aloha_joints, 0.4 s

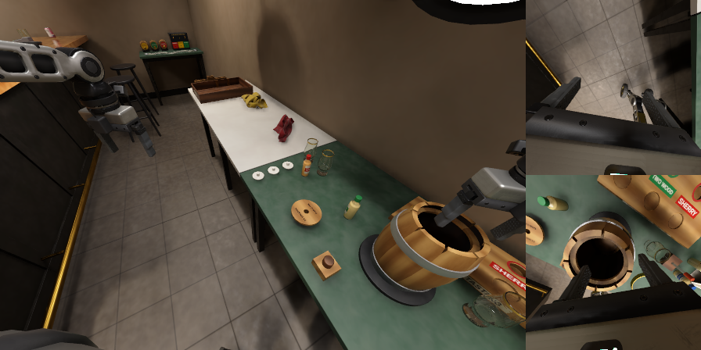R joints 108 80 -105 117 -86 91 44, 362 -358 240, 0 0 -100, -13 -99 0, 85. L joints -48 123 31 78 117 -75 7, 470 450 253, 0 0 -100, 0 -100 0, 110. Torso joints 468. Base. Camera 121 13 546, 72 12 -69, 16 -99 0
[-0.829, 2.155, 0.545, 1.366, 2.036, -1.312, 0.115, 1.00, 1.887, 1.399, -1.826, 2.036, -1.496, 1.594, 0.764, 0.77, 0.468, 0.000, 0.000, 0.000]

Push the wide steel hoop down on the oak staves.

[-0.829, 2.155, 0.545, 1.366, 2.036, -1.312, 0.115, 1.00, 1.787, 1.406, -1.871, 2.035, -1.577, 1.478, 0.756, 0.77, 0.468, 0.000, 0.000, 0.000]
